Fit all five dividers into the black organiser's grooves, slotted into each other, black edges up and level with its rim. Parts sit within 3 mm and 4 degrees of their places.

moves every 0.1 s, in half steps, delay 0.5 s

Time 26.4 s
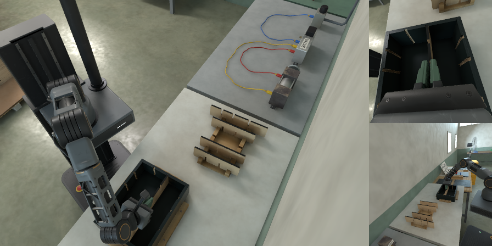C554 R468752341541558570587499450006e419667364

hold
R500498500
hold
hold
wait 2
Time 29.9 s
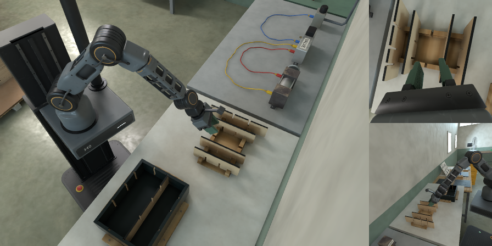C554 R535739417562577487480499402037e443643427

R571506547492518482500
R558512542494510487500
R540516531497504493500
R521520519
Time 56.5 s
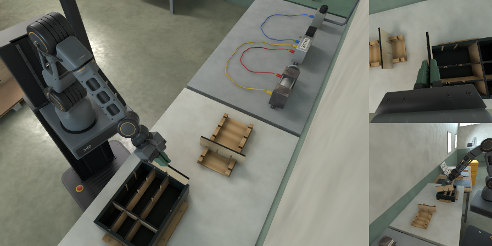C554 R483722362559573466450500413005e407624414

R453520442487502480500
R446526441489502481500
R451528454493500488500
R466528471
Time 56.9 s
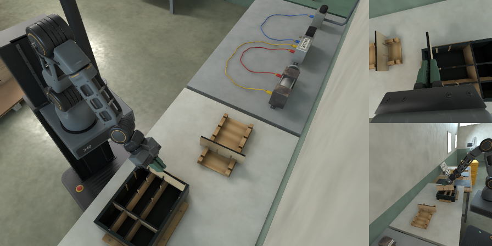C554 R479723358562570464450499413005e406624412

R480526485
R492516492
hold
hold
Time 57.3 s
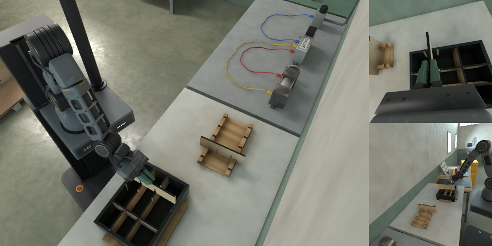C554 R469728347570559459449499414005e407627403

R501502502
R501508502498500501500
R503514501
R503518501
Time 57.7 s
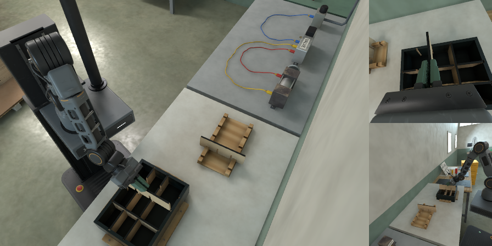C554 R466732344570558458450499414005e408628399

R500524500
R498528501
R500538500
R500546500
R500550500
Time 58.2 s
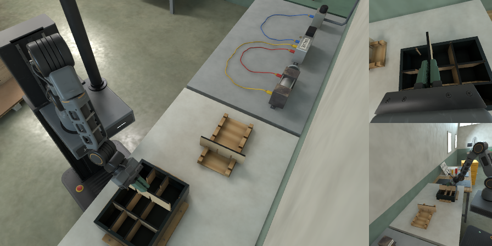C554 R467734345570558458449498414005e409630397

R499548498
R499540498
R500530500
R498516501
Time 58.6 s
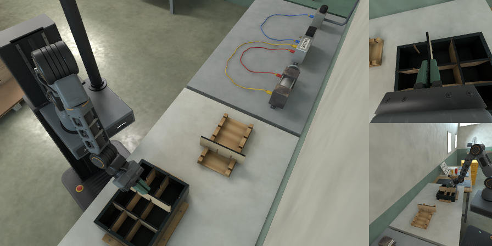C554 R467741345570558458450498414005e414634391

hold
R500504500
hold
R500504500500500500515
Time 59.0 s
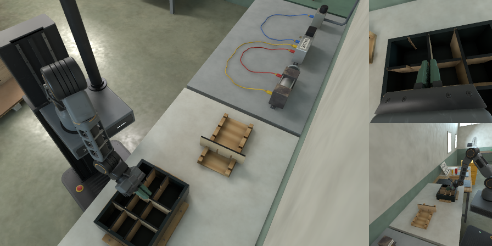C554 R467751345570558458450498414005e418641385

R500502500
R500500500
hold
hold
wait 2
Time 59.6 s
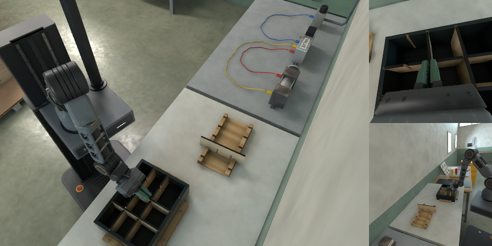C554 R466752345570558458450498414005e418641384

hold
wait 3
R500484500
R503466501
R513452510501496502500
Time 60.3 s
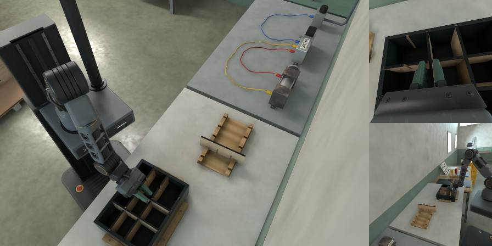C554 R466752345570558458450498414020e418641384

R528448523502492504503
R551456541506492508500
R570472559510490517506
R581488569512490523500
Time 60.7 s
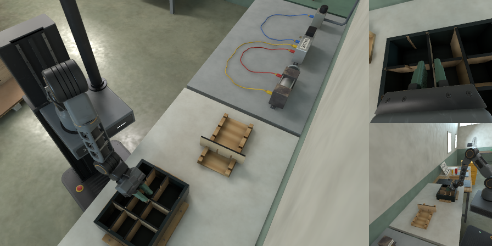C554 R467748345570558458449498414020e417638387

R581500574514494527503
R579504575514496527500
R579504575511496526504
R583504570510498522500
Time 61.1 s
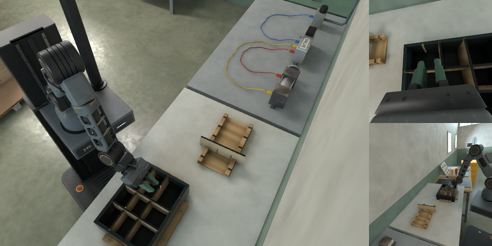C554 R477739353568564465455498411026e416631399

R587504569510500517503
R591502563507502510500
R595502557502504505500
R598500553502506504500
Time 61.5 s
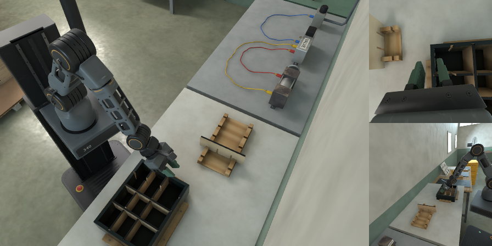C554 R495739369555579474459498409033e423632407

R599500550501508502500
R595502548502508499500
R590504546502508499500
R577510540
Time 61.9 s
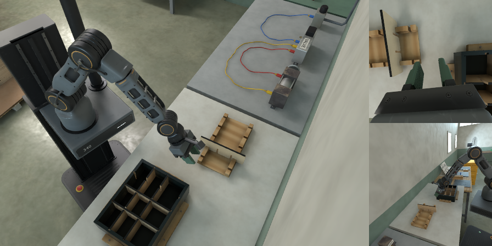C554 R515740382547585477457499410036e434637413

R561514534
R538518522
R521520513500498500500
R509514505
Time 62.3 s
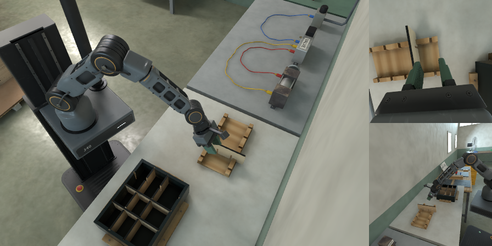C554 R535740393544586475452499412036e446647417

hold
hold
hold
hold
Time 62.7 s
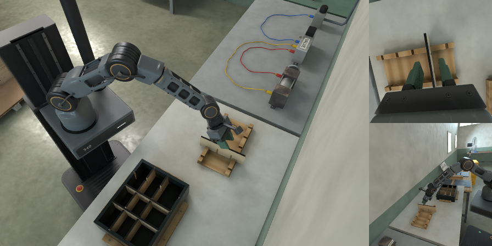C554 R545744398544586475452499412036e452655420

R500512500500500500484
R497524499
R499536498
R500538500
R500530500
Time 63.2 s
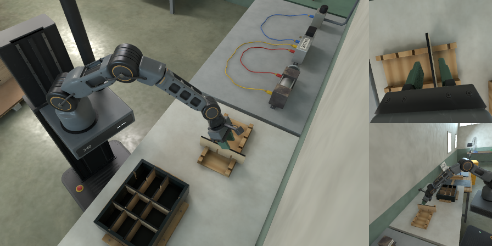C554 R545745398544586475452499412036e453655420

R500518500500500500480
R500512500
hold
R500502500
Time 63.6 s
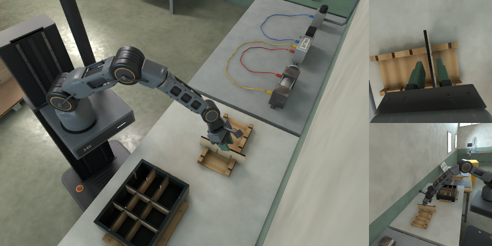C554 R545751398544586475452499412020e455659419

hold
hold
R500488500
R500468500
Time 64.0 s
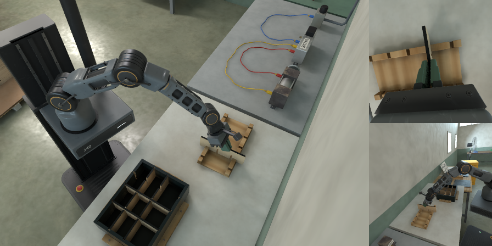C554 R545754398544586475452499412006e456660419

R500444500
R501430497498500496500
R511416484494500485500
R520408471487500475500
R520414465484496470500
R513424466484492470500
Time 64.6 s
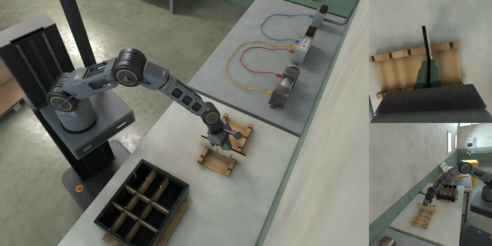C554 R545750398544586475452499412005e454657420

R506438473488482473500
R500450485490472478500
R491468495494466485500
R486480502497464493500
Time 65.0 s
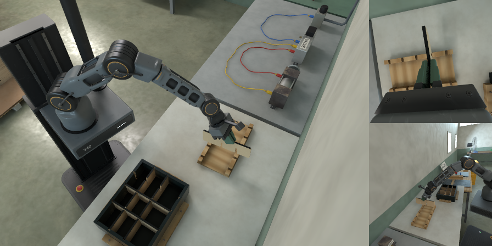C554 R548731394555578470452500412005e447648419

R481488506499462498500
R477494508500460500500
R473498508501460502500
R470500507501462502500
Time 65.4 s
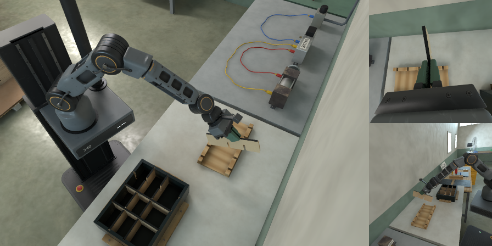C554 R549719390573564474467500406005e441642417

R469500505501462502500
R467502504500462504500
R465504505500462504500
R465504505499462503500
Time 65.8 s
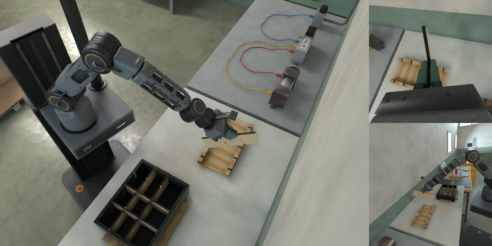C554 R545717391578562496495499400005e437639413

R461504502497462503500
R461506500498462505500
R458506499498462505500
R457506497498462505500
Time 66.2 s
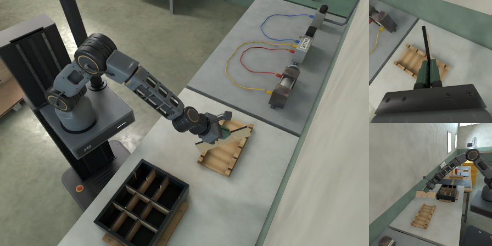C554 R538717392575564518524500403005e434638409

R456506495498462505500
R458506494495462504500
R457506491495462504500
R457506491495462504500
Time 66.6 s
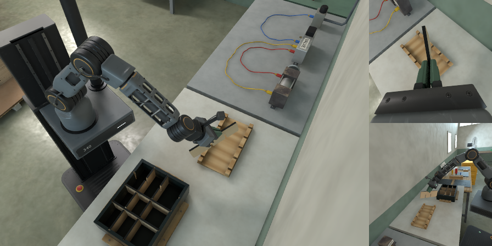C554 R529718393565567537550499414005e433638405

R455508487495462504500
R457508486495462504500
R456508484495462504500
R458506484493462503500
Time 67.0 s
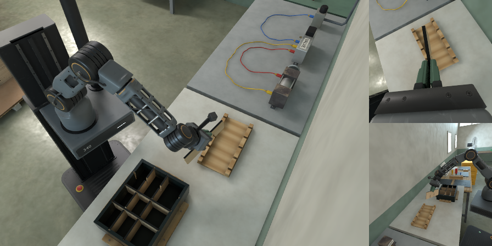C554 R520720392550570551573499431005e432640402

R457506482493462503500
R458506479495462502500
R460506478494462501500
R462506478492462501500
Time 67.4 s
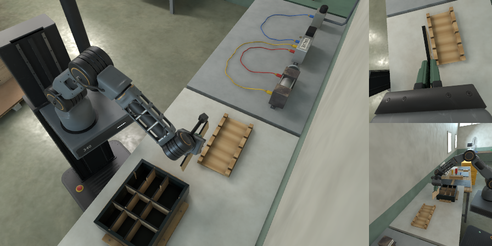C554 R510721389531573561589499455005e433642398

R462506478492462501500
R463506475494462501500
R465506474495462498500
R467506475493462499500
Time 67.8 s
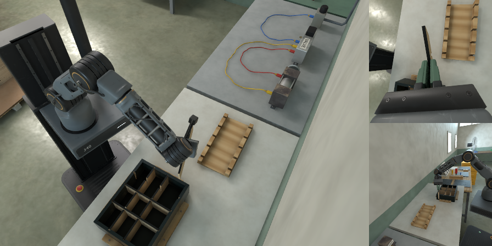C554 R501723385512577563598499482005e434644396

R467506475494462501500
R469506474493462499500
R469506474495462498500
R469506474495462498500
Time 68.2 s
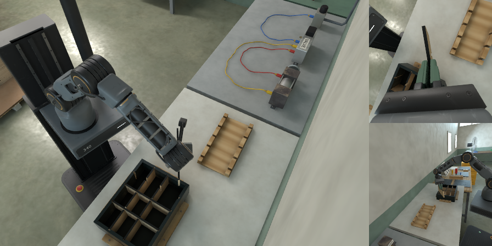C554 R492724379494580560599499511005e434645394

R472506475495464498500
R472506477497462497500
R472506477497462497500
R474506476497462497500
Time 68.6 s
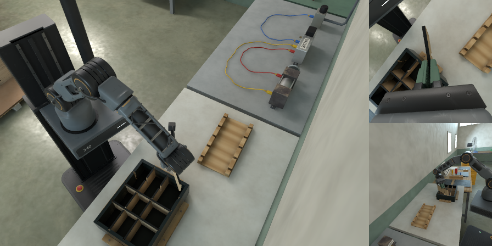C554 R485725374479583552592499539005e435646393

R472508477497462499500
R470510476497464499500
R467514475497472499500
R467518475499478498500
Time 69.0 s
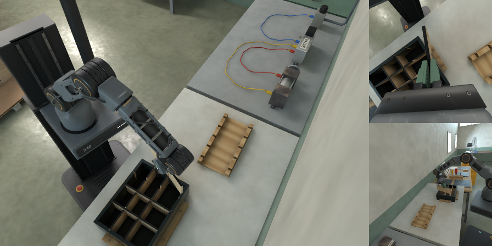C554 R479727369467585541577499563005e434646393

R475522483499488498500
R484522489
R491514495
R497504499
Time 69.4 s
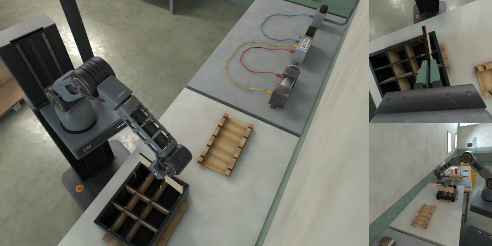C554 R473729363459586529558500582005e433645393

hold
hold
hold
R503506501500498500500
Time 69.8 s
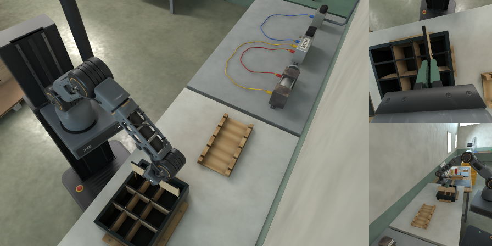C554 R468733360457587526551500586005e433645392

R504514500
R504520498
R502520499501500497500
R500522500
R500528500
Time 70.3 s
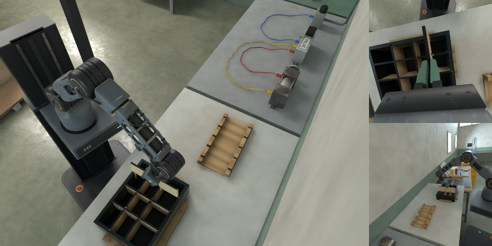C554 R468734360457587526551500586005e433645392

R500538500
R500546500
R500550500
R500550500
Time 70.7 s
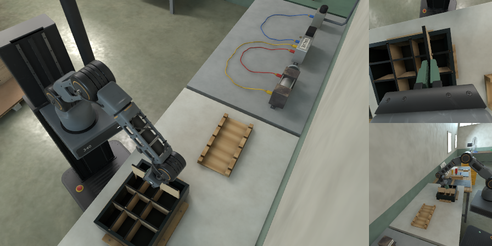C554 R468738360458587526551499586005e434647391

R500540500
R500530500
R502514499
hold
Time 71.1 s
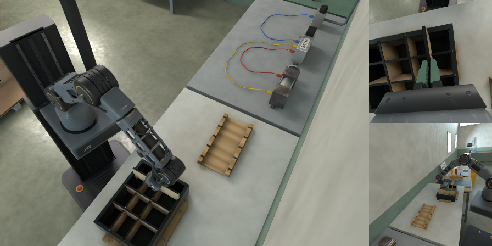C554 R468747360458587526551499586005e437652389

R500504500
hold
R500504500500500500515
R500502500
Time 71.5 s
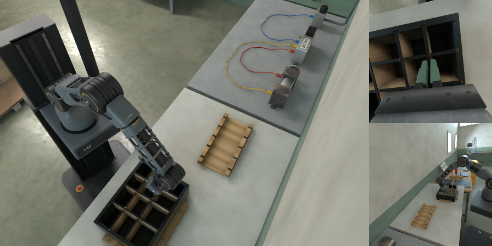C554 R468754360458587526551499586006e439655387

R500500500
hold
hold
hold
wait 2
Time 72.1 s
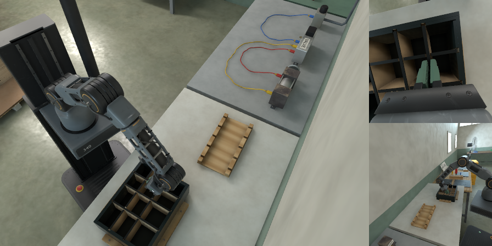C554 R468755360458587526551499586012e439655387

hold
R500484500
R500468500
R498448501
R496434502500500500540
R489420509500500500540
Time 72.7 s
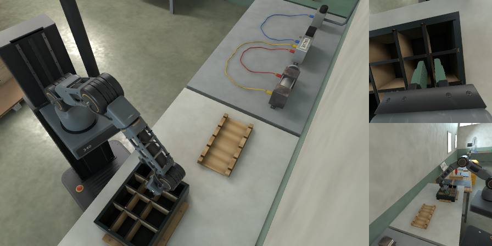C554 R468754360458587526551499586020e439655387

R476412519500500500540
R462416532501500502540
R452428541501500502540
R452446541500500500540
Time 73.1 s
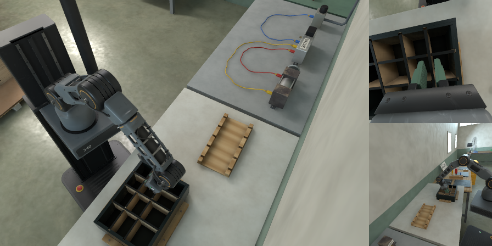C554 R468746360458587526551499586020e436650390

R457460536500500500540
R468472527501500502538
R479482518
R489492509
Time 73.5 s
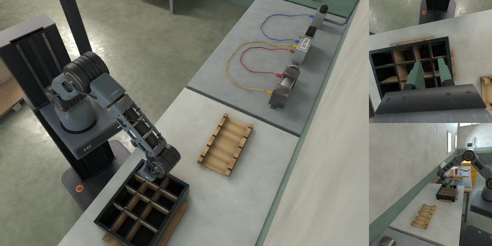C554 R462728365458587526551499586043e426637398

hold
hold
hold
hold
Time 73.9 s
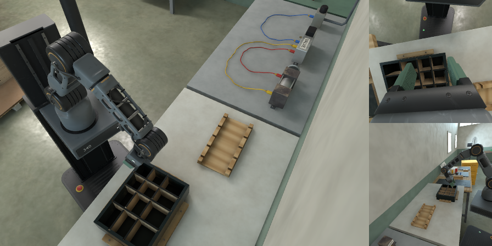C554 R454720373458587525551499586079e418630404

hold
hold
hold
hold
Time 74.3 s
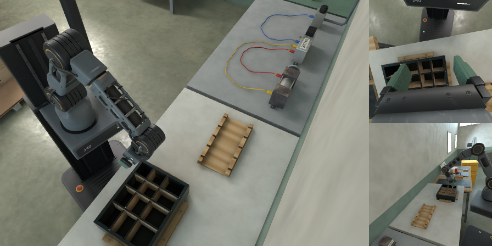C554 R453719373457587526551499586094e418630404

hold
hold
hold
hold
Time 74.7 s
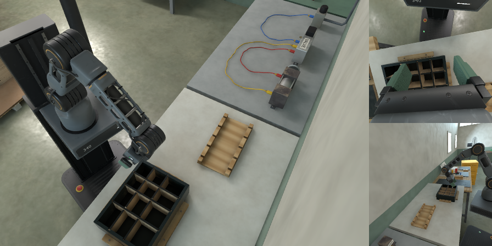C554 R453720373457587526551499586094e418630404

hold
hold
hold
hold
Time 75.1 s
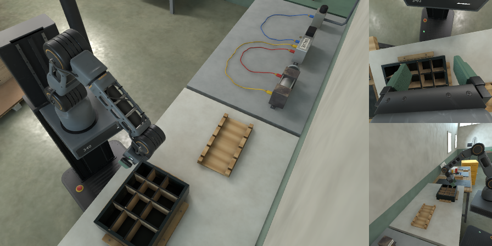C554 R453720373457587526551499586094e418630404

done
